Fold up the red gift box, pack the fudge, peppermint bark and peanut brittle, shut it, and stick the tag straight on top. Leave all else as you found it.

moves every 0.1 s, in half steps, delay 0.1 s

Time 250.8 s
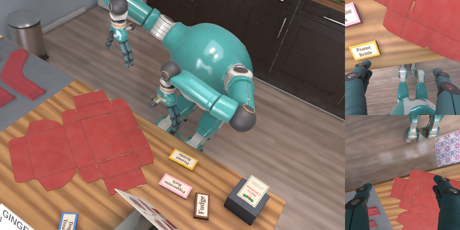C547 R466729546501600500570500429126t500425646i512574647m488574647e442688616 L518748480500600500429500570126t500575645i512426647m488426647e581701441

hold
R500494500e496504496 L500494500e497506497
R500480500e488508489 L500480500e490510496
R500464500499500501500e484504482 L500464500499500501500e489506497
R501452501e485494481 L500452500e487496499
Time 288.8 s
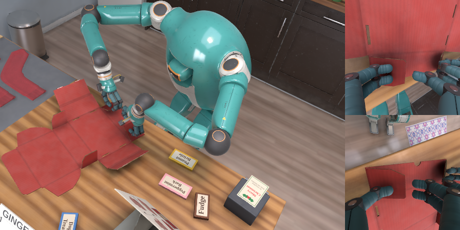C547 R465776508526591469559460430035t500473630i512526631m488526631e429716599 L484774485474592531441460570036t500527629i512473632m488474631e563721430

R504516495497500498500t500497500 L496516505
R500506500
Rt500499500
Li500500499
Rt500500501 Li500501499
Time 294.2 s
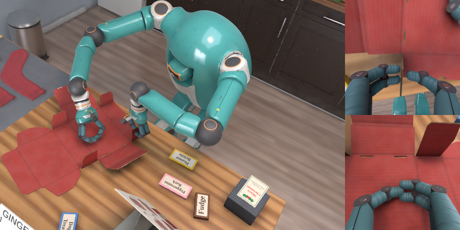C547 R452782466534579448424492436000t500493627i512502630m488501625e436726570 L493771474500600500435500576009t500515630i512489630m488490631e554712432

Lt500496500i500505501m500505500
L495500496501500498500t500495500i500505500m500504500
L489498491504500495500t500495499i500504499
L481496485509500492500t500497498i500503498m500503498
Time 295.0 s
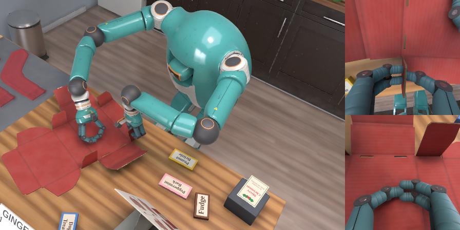C547 R452782466534579448423491436000t500493627i512502630m488501626e436726570 L490770471510599507435501576000t500510629i512495630m488495630e551712433

R502532507 L470500479510498490500
L470502479510500490500i500513491
L469506481509500492500
L469510481509498492500
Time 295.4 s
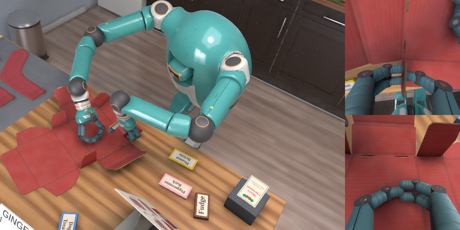C547 R452782466534579448423491436000t500493627i512502630m488502625e436726570 L487770468518597515436500577000t500510629i512495631m488494630e547713435

L471514482509498489500
L474516482507498491500
Rt500500501 L480514490505498497500
Rm500501504 L488510496
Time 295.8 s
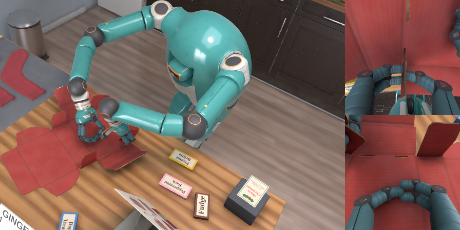C547 R452782466534579448424491436000t500493627i512502630m488502625e436726570 L483771465526594521436501577000t500510629i512495631m488494629e541714438

hold
hold
Lt500492495i500507495m500508497
Lt500500501i500501500m500501500
Lt500502500i500499500m500499500
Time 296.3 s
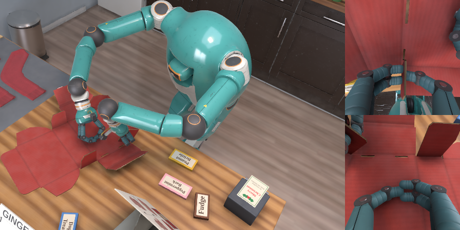C547 R452782466534579448424491436000t500493627i512502630m488502625e436726570 L483771465526594521436500577000t500510629i512495631m488494630e540714439

Lt500503500i500497500m500498500
L497506498500498500500t500504499i500496500m500496500
Rt500501502m500500505 Lt500508500i500489499m500491500
Lt500515500i500482500m500483501
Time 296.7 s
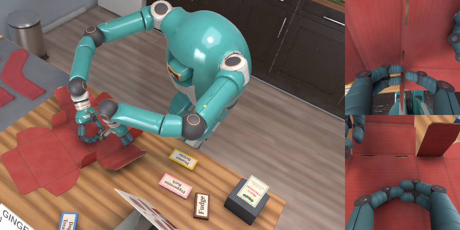C547 R451782466534579448424491436000t500493627i512502630m488502625e436726570 L482772465525594522435500576005t500514629i512492631m488491630e540715439

L497502498t500512500i500484499m500484500
Li500489500
Lm500495500
hold
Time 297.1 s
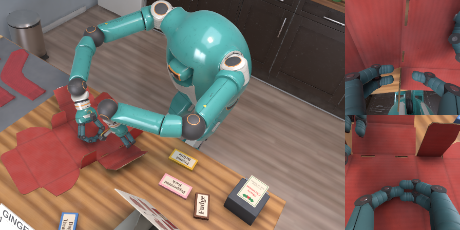C547 R451782466534579448424491436000t500494628i512502630m488502626e436725570 L482772465525594522435500576034t500526629i512475631m488475630e540715439

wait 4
L498502499
hold
hold
L503480502
L510442510
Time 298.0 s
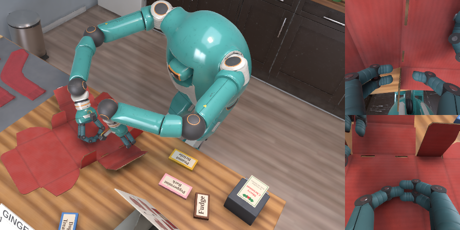C547 R451782466534579448423491436000t500494628i512502630m488502626e436725570 L482772465525594522435500576036t500527629i512474631m488474630e540715439

R499522507 L509424517497492500500
R497500508 L506440525494480501500
R489486514 L498462532493470502500
R476480524500500497500 L493478538493466502500
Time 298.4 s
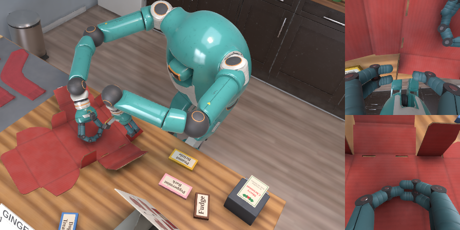C547 R451781467535579450424493436000t500494629i512503630m488502629e436725570 L484758469522595521428501569036t500527629i512474631m488474630e542709437

R471480533 L492486542493464502500
R466492540 L493492545492464504500
R466500540e489492537 L493494545492464504500e496486502
R466500540 L491494544493464505500
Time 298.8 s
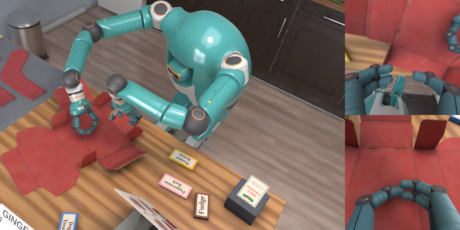C547 R444778474535579449423493436000t500494629i512503630m488502630e433724577 L482755479513597520412502547036t500527629i512474631m488474630e542706437

R468506538 L491494544493464505500
R470518535 L493494545493464502500
R477524525 L494494543493464502500
R489528511 L492494542492464504500
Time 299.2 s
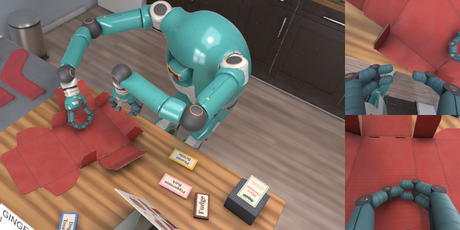C547 R437780482535579449423493436000t500494629i512503630m488502630e432723584 L480753488505598517402501522036t500527629i512474631m488474630e540703438

R499524502 L492498542492464504500
R500520503t500500499m500501501 L489504543492464504500
R500520503 L485510542492464504500
L483514540492464504500
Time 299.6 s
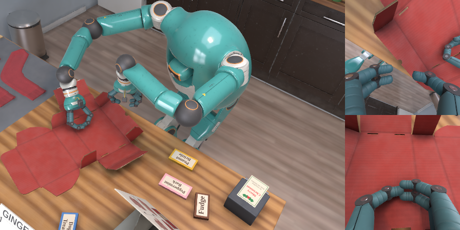C547 R437782482535578449423492436000t500493628i512503630m488501628e432725585 L477753497498599511400498495036t500527629i512474631m488474630e535701442

L485516539492464504500
L485516539492464504500
L484522536492464504500
L485526532493464505500
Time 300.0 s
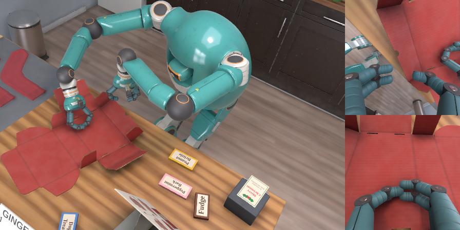C547 R437782482535578449423492436000t500493628i512503630m488501627e432725585 L474756506493600503405494469036t500527629i512474631m488474630e528701447

L487532526493464505500
L491540518492464504500
L495548509493466502500
L496556502493468502500
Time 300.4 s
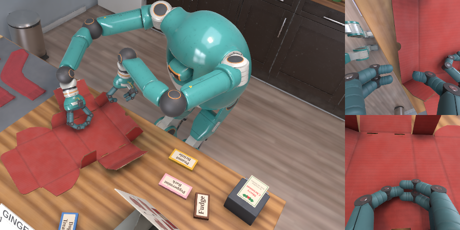C547 R437782482535578449424492436000t500493628i512503630m488501627e432725585 L472764511490599495417489445036t500527629i512474631m488474630e523703453

L497560498496478502500
L498558496499490502500
L497544498
hold
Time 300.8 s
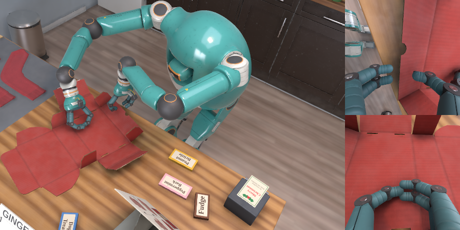C547 R437782482535578449424492436000t500493628i512503630m488501627e432725585 L472776510489599491425486435036t500527629i512474631m488474630e521710455

L498504499
hold
hold
R499520504 L486508486491502511500
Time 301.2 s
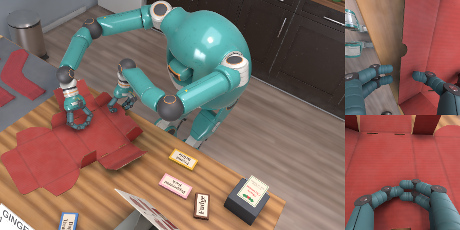C547 R437782482535578449424492436000t500493628i512503630m488501627e432725585 L472778510489599491425486435036t500527629i512474631m488474630e521711455

R499522504 L474514475480502522500
R499524504 L476500479477502525500
Rm500502503 L484480488483500522500e493474505
R501526506 L487468490488500516500
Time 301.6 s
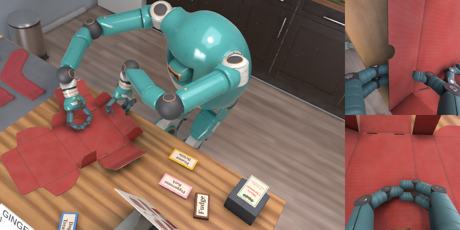C547 R437782482535578449424492436000t500493628i512503630m488501627e432725585 L467778506474594479428467439036t500527629i512474631m488474630e521710456

L484464485491500508500
L476462481499500502500
L472466478505500494500
R499524504 L469476475511500486500
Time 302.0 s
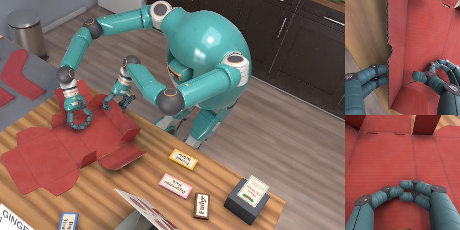C547 R437782482535578448424492436000t500493627i512503630m488501626e432725585 L464770503470592475430461440038t500527629i512472631m488472631e520704456

L465484473516500480500i500503499m500503499
R499522504 L469494475519500479500
Rt500500501 L476504481516500482500i500504498m500504498
L481508485512500484500m500505498
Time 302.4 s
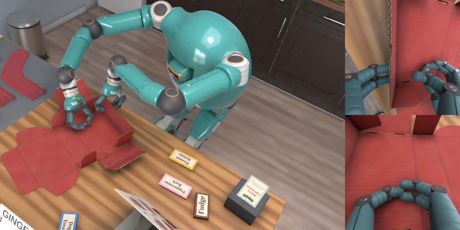C547 R437782482535578449424492436000t500493627i512503630m488501626e432725584 L458767498483597486426478437038t500527629i512472632m488471631e521703455

R501520506 L483508486511500486500i500505498
L489506491
R499520504 L494504495504500498500m500505499
Li500504499
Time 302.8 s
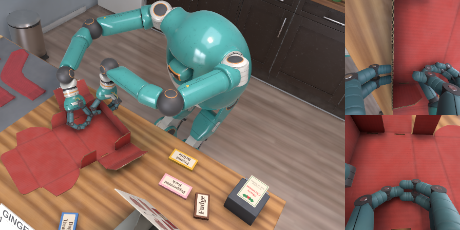C547 R437782482535578449424492436000t500493628i512503630m488501627e432725585 L456769497490599492424487436036t500527629i512474630m488473630e520705456

hold
L498504499501500498500t500497500i500502500m500502500
L500504500505500494500t500496500i500500501m500501500
L503504502509500489500t500496500i500499500m500499500
L503504505511500486500t500497500
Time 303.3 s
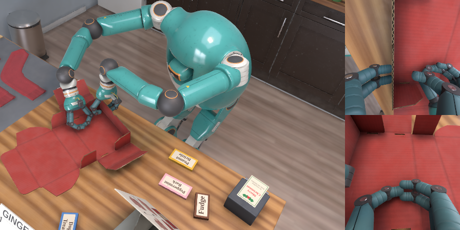C547 R437782482535578449424492436000t500493628i512503630m488501627e432725585 L457769497492599494424490436034t500525629i512474631m488474631e521706456

L503506505511500486500t500498500
L505504504511500486500t500498500
L506502505511500486500t500498500m500501500
Li500501500
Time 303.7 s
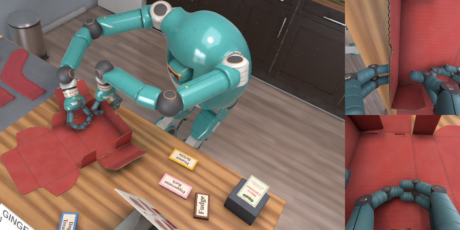C547 R437782482535578449424492436000t500493628i512503630m488501627e432725585 L458769498501600501424502436033t500522629i512472631m488472631e520707457

hold
Lt500501499i500504499m500504499
Lt500495497i500509497m500509497
Lt500490493i500513494m500513494
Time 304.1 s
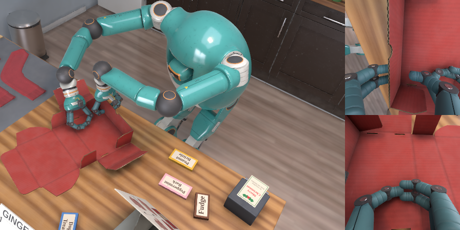C547 R437782482535578449424492436000t500493628i512503630m488501627e432725585 L459769499505600504424506436032t500521629i512472631m488472631e519708457

Lt500489493i500513494m500513494
Lt500491495i500511495m500511495
Lt500494499i500508497m500509497
Lt500496501i500507498m500507498
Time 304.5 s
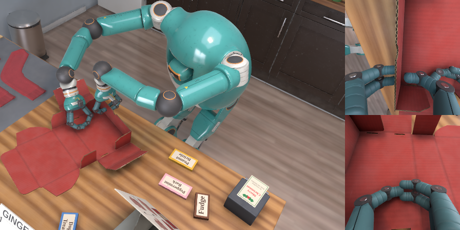C547 R437782482535578449424492436000t500493628i512503630m488501627e432725585 L459769499505600504424506436011t500510622i512483627m488483627e519708457

Lt500496500i500507498m500507498
Lt500495499i500508498m500508498
Lt500494498i500508498m500508498
Lt500495499i500509498m500509498
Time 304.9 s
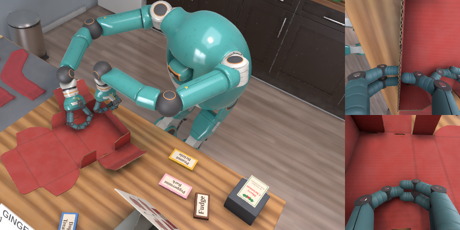C547 R437782482535578449424492436000t500493628i512503630m488501627e432725585 L459769499505600504424506436000t500505623i512488626m488488627e519708457

Lt500494498i500509497m500509497
Lt500493497i500510496m500510496
Lt500492496i500511495m500511495
L495502496501500498500
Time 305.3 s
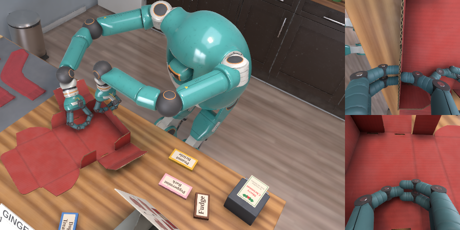C547 R437782482535578449424492436000t500493628i512503630m488501627e432725585 L459769499505600504424506436000t500504625i512488629m488488629e519708457

Li500512494m500512494
Lt500492495
hold
L495510496
R501512506t500501501m500501503 L495516496
R499480507502502497500 L495520496
